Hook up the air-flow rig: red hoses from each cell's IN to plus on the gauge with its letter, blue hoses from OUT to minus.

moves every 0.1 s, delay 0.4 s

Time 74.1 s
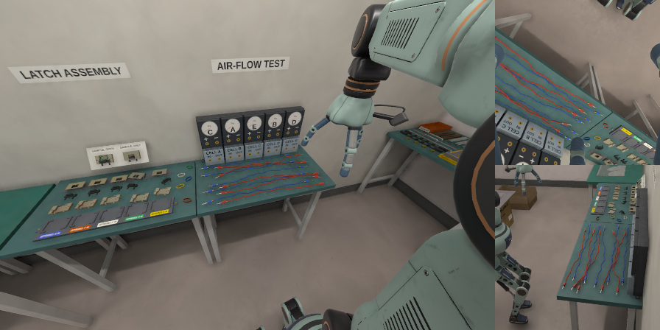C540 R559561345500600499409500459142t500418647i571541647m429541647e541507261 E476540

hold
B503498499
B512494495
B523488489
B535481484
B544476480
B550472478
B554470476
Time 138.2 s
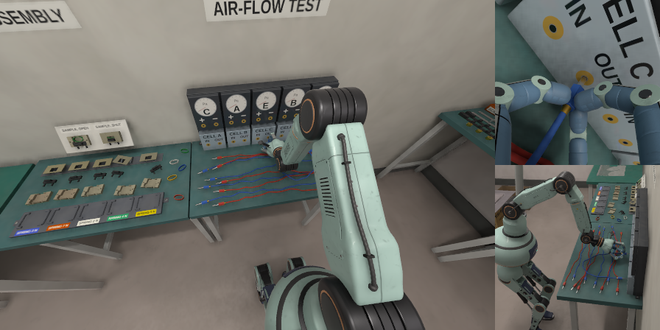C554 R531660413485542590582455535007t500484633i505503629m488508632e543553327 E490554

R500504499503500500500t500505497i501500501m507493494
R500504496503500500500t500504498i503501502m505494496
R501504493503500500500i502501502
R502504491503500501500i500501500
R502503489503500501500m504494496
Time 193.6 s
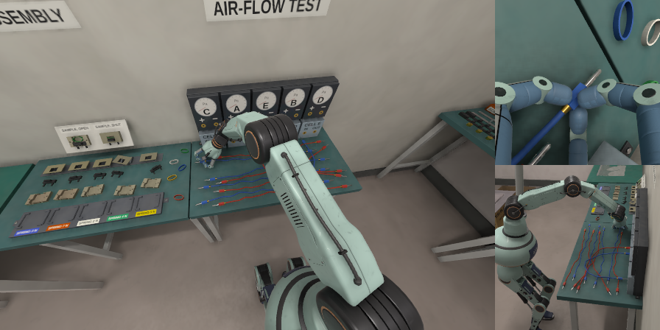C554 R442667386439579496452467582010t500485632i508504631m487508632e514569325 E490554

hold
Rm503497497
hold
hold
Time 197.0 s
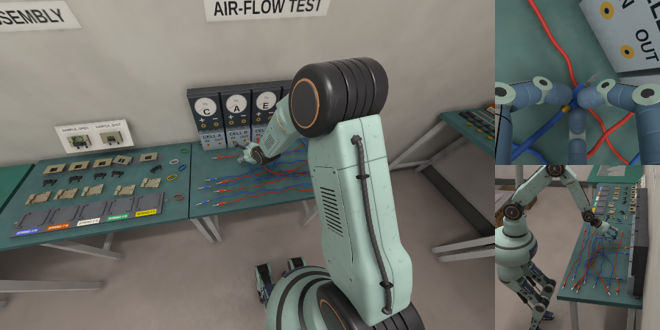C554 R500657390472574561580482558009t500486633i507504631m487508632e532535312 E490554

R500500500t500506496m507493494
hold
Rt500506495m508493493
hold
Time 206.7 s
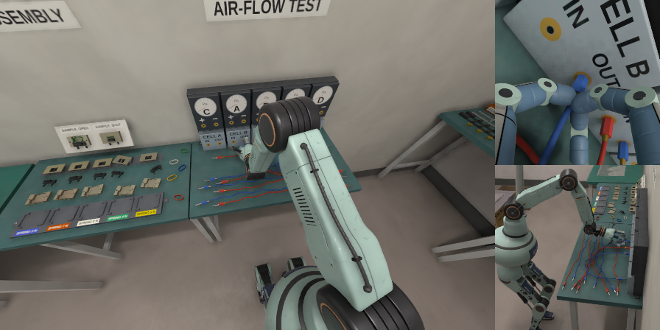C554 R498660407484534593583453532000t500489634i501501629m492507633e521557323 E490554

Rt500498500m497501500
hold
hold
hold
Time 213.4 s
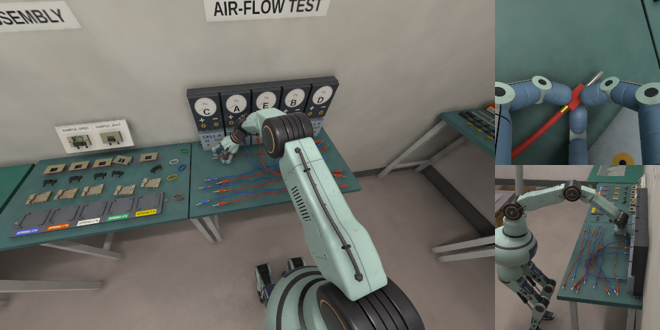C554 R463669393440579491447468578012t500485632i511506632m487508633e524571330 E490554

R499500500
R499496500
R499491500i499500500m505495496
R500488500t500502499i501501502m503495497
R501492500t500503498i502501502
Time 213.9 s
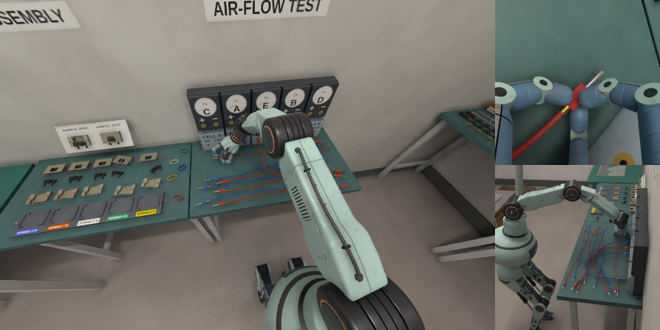C554 R463669393440579491447468578010t500486632i509505631m488509633e524571330 E490554

R500497500
hold
hold
hold
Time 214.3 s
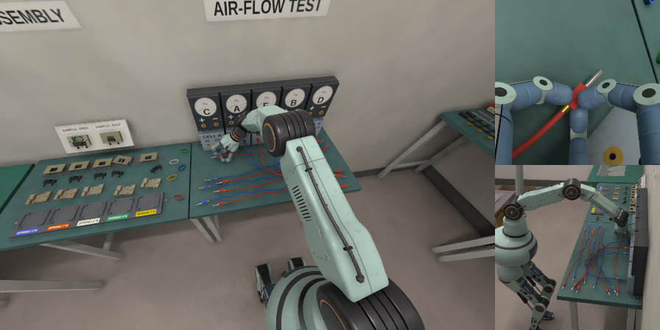C554 R463665393440579491447468578009t500486633i508505631m488508633e524569329 E490554

R501491499500501501500t500504497i499499499m504495495
R501483499500503502500t500506496i496498498m507493494
R502481497499506506500
R504485496498510509500
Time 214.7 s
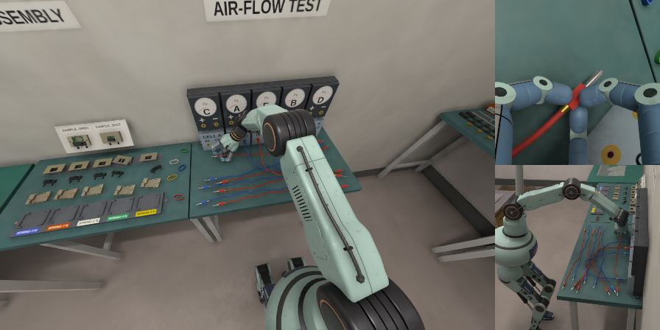C554 R463665393440579491447468578010t500486633i509505632m488508633e525568329 E490554

R507488494497513510500i498498499m507492493
R508490492496514509500
R509493491496515508500
R510495491496517508500i499499500
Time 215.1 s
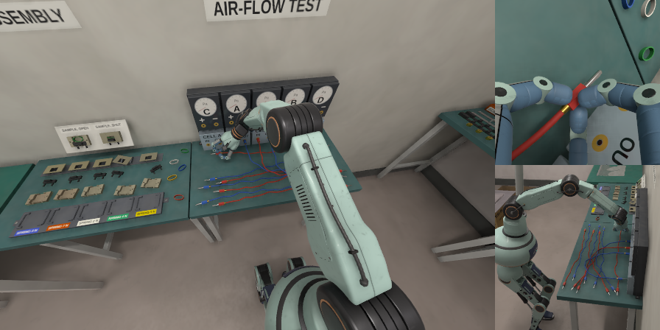C554 R464658392434575495454466582009t500486633i508505631m488508633e526563328 E490554

R510496491496518507500
R509496490496517506500
R509497490497517504500i500500501
R510498491497518502500
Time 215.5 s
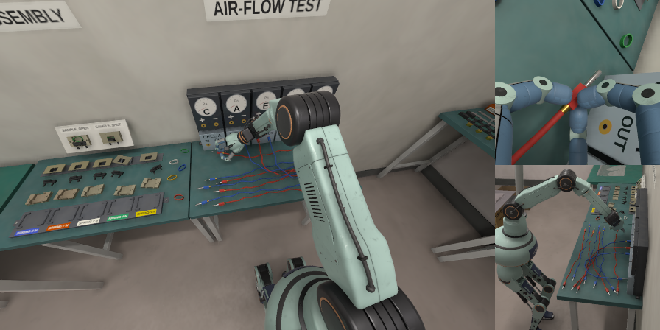C554 R467654389425566507478466591009t500486633i508504631m488508633e530554325 E490554

R510498491497519501500
R510499491498519500500
R511499492498519499500
R512500494498519498500t500507495m508491492
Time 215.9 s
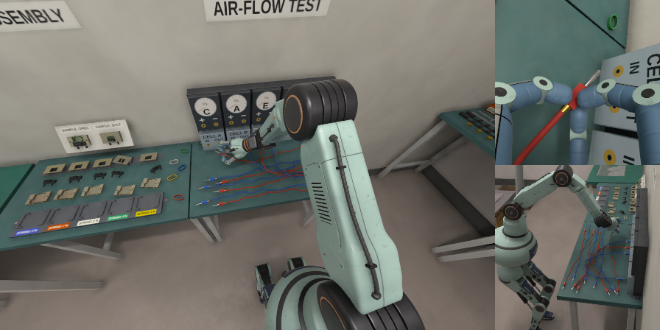C554 R471653385424561523505470595009t500486633i508504631m488508633e533546321 E490554

R512501496498518497500
R512502498497518497500
R513503501497519496500
R512505503497519496500
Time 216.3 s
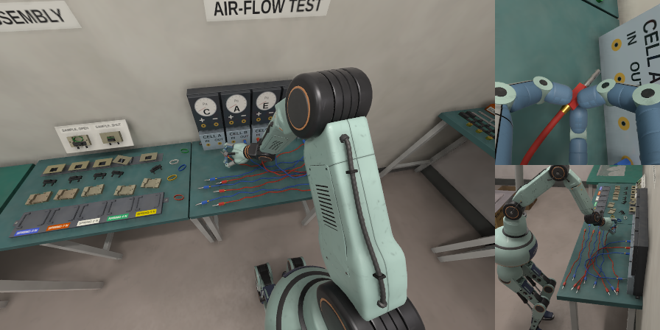C554 R477652382433562542532473591009t500486633i508504631m488508633e532539315 E490554

R511505507497519496500
R509506511496519497500t500508494i500499501m509490491
R506506516496519498500t500509494i499499500m510489490
R502506519496518499500i498498500
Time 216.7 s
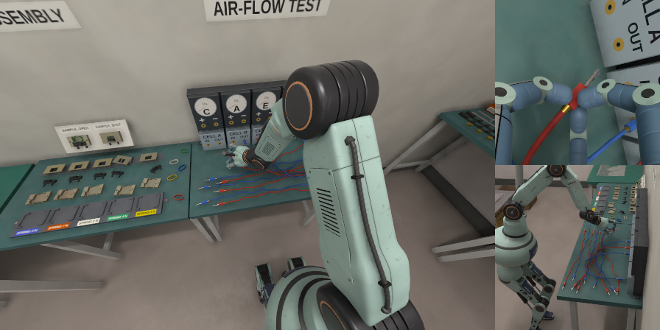C554 R482654381449567555554475580009t500486633i508504631m488508633e530535311 E490554

R499506520496516501500
R497506520497514502500t500508495i500499501m509490491
R497505519499509502500t500507495m508491492
R497504517500504502500i501500501m507491493
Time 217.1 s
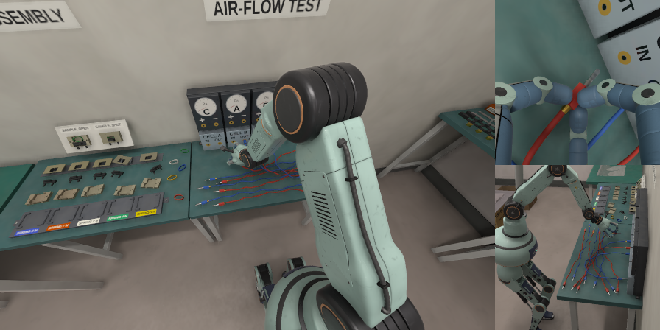C554 R486656387468571562573477564009t500486633i508504631m488508633e526535310 E490554

R499502511501502501500
Rm508491492
R500500501
R500500500
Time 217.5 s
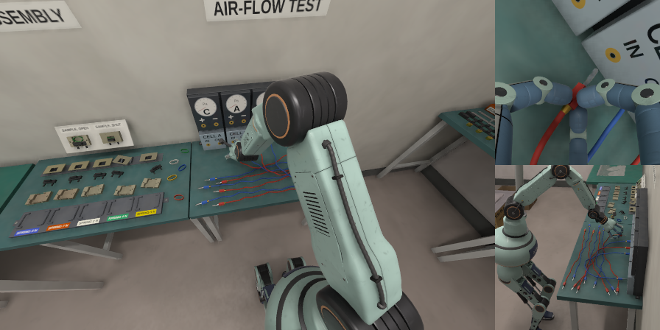C554 R484659395476573564583482552009t500486633i508504631m488508633e522540313 E490554

R500500501
R499500504500502500500
R498500507500503500500
R497500508500504500500
R497500508500504500500
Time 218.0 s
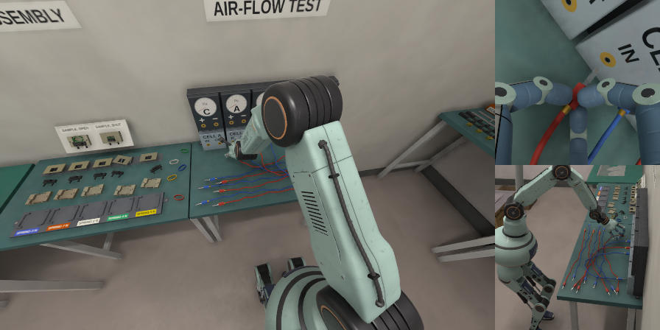C554 R484659397476572565584482551009t500486633i508504632m488508633e522542314 E490554

R498501507
R499500506
R500500505
R499500505502500500500
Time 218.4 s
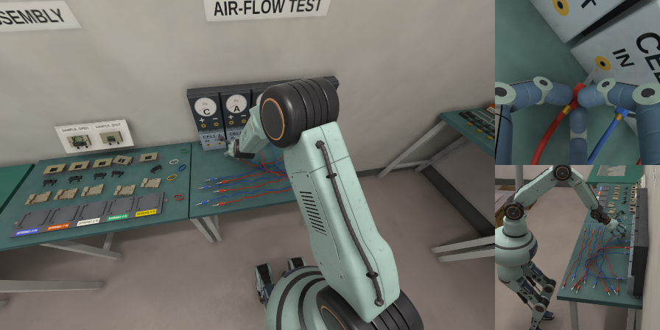C554 R484659400478572566586482548009t500486633i508504632m488508633e521543314 E490554

R499500504508501498500
R499500503514500496500
R499500502517500495500i499501500m507491493
R499500502518500496500t500505497i496499496m505494495
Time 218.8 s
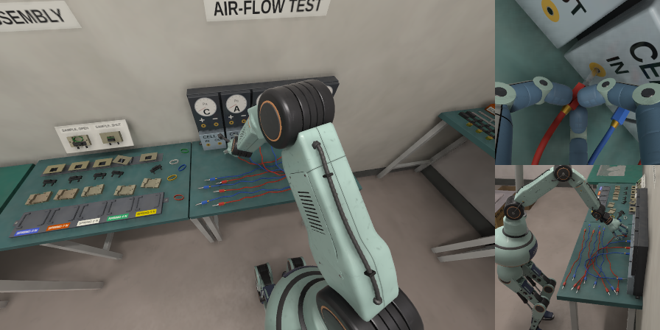C554 R483659402480572566587482546009t500486633i508504632m488508633e520544315 E490554

R498500502519500497500t500504498i497499497m504495496
R498500503518499497500t500505497i497498497m505494495
R499500504512499498500i498499498m508493494
R499500505505500500500t500506496i498499498m509492493
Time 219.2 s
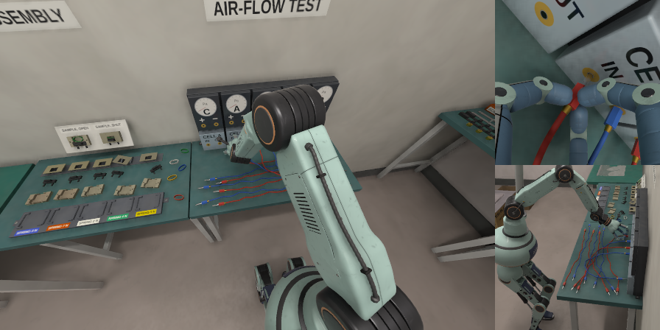C554 R483659404483561577586470542009t500486632i509504632m488508633e517547316 E490554

R499499506t500507496i497498498
R499499507i497498498m510491493
R499499508t500508495m510491492
R499500508
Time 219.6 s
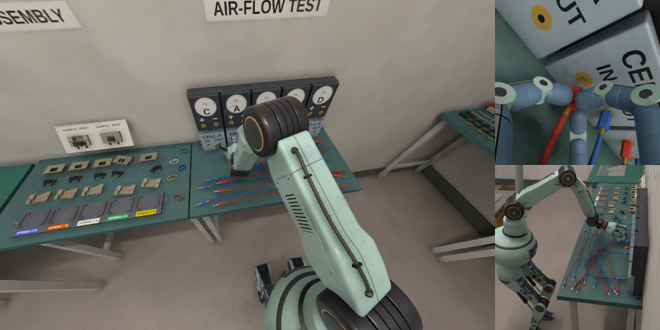C554 R482659405484543589584458535008t500486632i505503629m487509633e513554318 E490554

R499500506m511491492
hold
hold
hold
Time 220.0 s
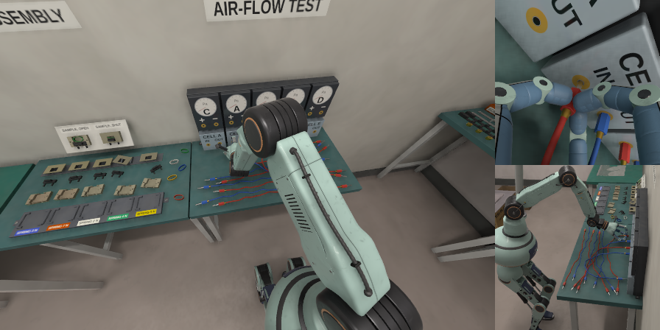C554 R482659406484541590584458534007t500486633i504502628m487508633e513555319 E490554

R500500500
hold
hold
hold
R500500500
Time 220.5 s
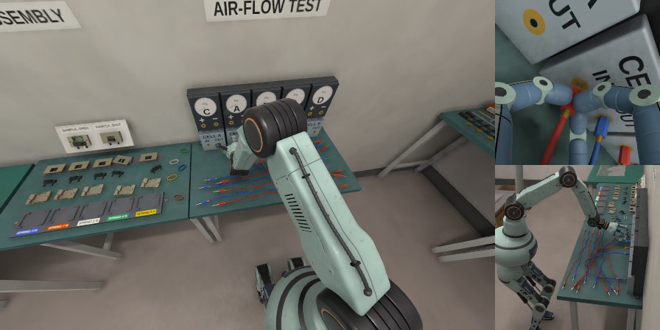C554 R482659407484541590584458534007t500486633i504502628m487508633e513555319 E490554

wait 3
R500500501t500506496i498499499m508494494
R500501502t500502499i499500500m502498499
R500502501503500499500t500499500i501501500m499501500
R501502497505499499500t500496500i503502500m497502500
R502503491505499499500t500494500i507504501m495503500
R503503486505499498500t500494500i510505503m494502500
R502501490t500497500i509505504m498500500
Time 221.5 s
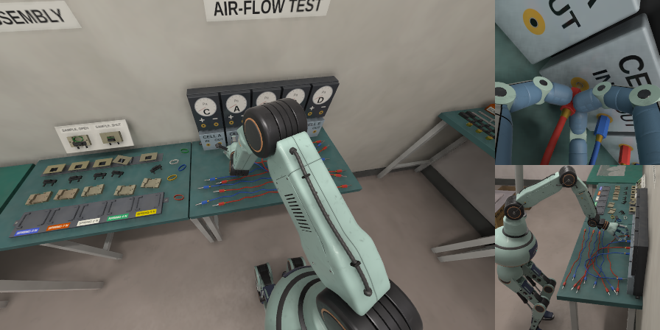C554 R482659407484541590584458534007t500486633i504502628m487508633e513555319 E490554

Rt500499500i507504503
Rt500501500
Rt500507500i497499502m504497500
R500500499t500506500i497498501m504497500
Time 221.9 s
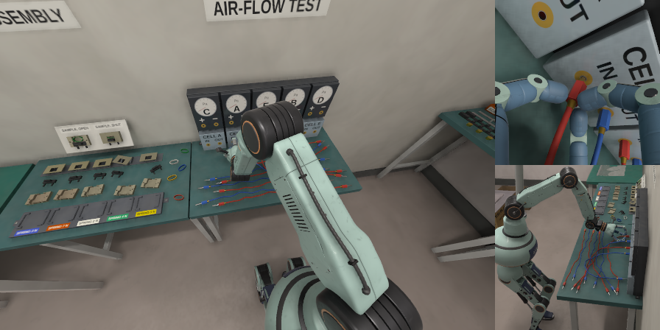C554 R483660404484535592583454532018t500480633i509505629m483511633e512557319 E490554

Rt500505500i496498501m505497500
R500500500t500504500i495497500m505497500
Rt500504500m505497500
Rt500504500i495497500m505497500
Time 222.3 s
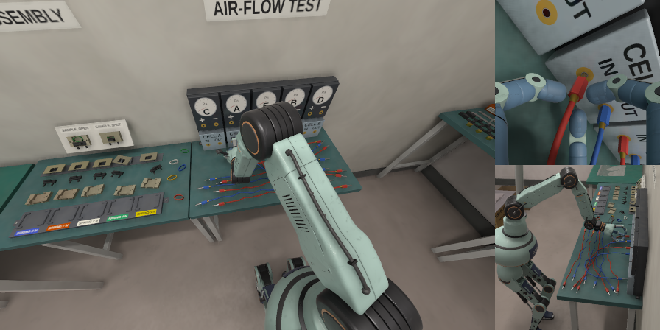C554 R483660403484535592583453532022t500481633i515509632m483510633e512557319 E490554

Rt500505500i495497500m505497500
Rt500500499i495497500m505497500
Ri495497500m501499499
Rt500499499i495497499
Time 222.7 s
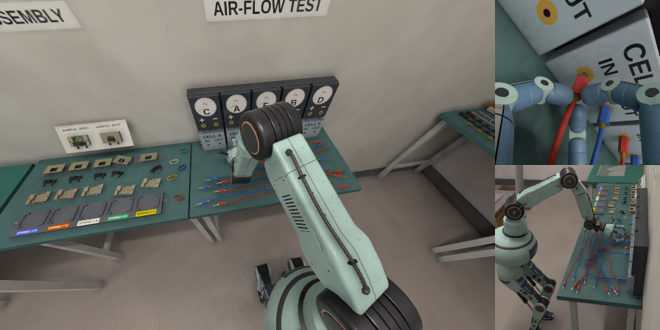C554 R483660403484535592583453532009t500487633i510506633m489507633e512557319 E490554

Rt500505497i495497496m507496495
Rm508496495
hold
Rt500505497i495497495
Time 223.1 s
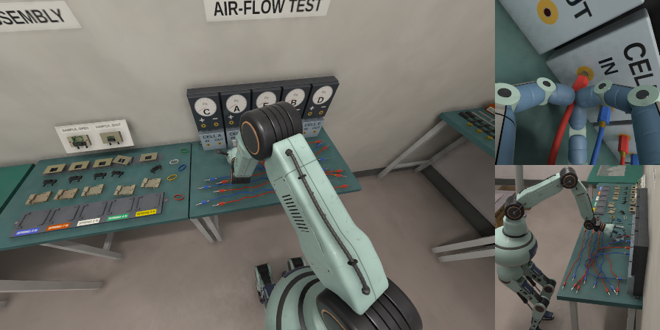C554 R483660403484535592583453532003t500488633i505503633m490505634e512557319 E490554

Rt500506497i494497495m509495494
Ri494496495
R500501501t500507496i493496495m510494493
R499501504i492496494m511494492
R499500506t500507495i492495493m511493491
R498500510t500508495i491495493m512493491
R498500513i491494492m513493490
R498500516t500509494i490495493m514492490
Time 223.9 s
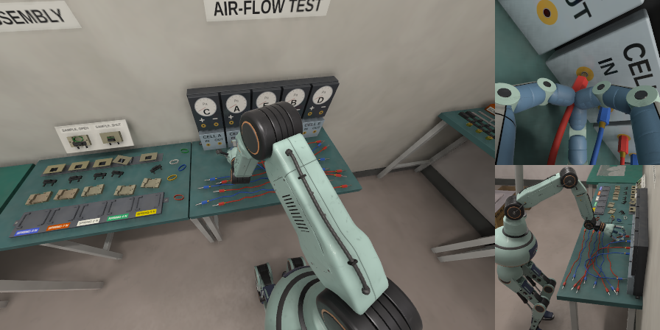C554 R483660403484535592583453532002t500489633i504503632m490506634e512557319 E490554

R497501519t500510494i490494493m515492490
R496501521
R496501523t500512494i489494493m516492490
R496501523t500512494m517491490
